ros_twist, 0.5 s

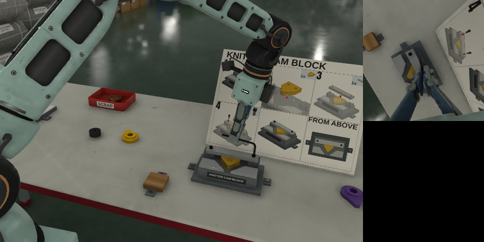R 494 -341 106, 5 17 -98, 95 -32 0, 3. Base. Camera -229 -340 530, 86 17 -48, 21 -98 3

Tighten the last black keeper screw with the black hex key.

twist: {linear: {x: 0.047, y: -0.032, z: -0.001}, angular: {x: 0.00, y: -0.01, z: -1.02}}
gripper: {position: 0.000}
cmd_vel: {linear: {x: 0.000, y: 0.000}, angular: {z: 0.000}}
